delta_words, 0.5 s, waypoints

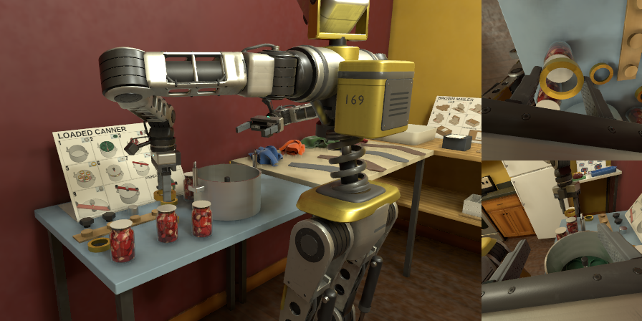R 39 209 1242, -58 13 -80, -81 0 59, 100. L -206 330 950, -1 100 0, -37 -1 93, 59. Base. Camera 469, 0 24 97, 100 0 0

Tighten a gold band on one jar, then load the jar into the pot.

R right 0 L right 4 down 7 near 2 ccw 1 tipright 1 close 10 B500500500
